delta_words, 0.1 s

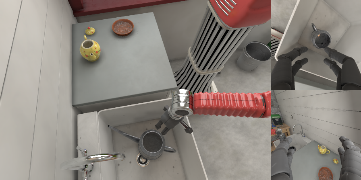R 37 292 858, -61 24 -75, -79 -7 61, 126, tips 18 -74 147, 18 74 147, -18 74 147, -18 -74 147. L 120 742 176, -8 99 -8, -77 -11 -63, 46, tips 18 31 146, 18 -31 146, -18 -30 146, -18 31 146. Camera 1713, -3 90 44, 100 4 0

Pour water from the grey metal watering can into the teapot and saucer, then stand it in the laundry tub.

R right 0 L left 1 up 5 tipaway 0 open 1t500500500i500500500m500500500r500500500
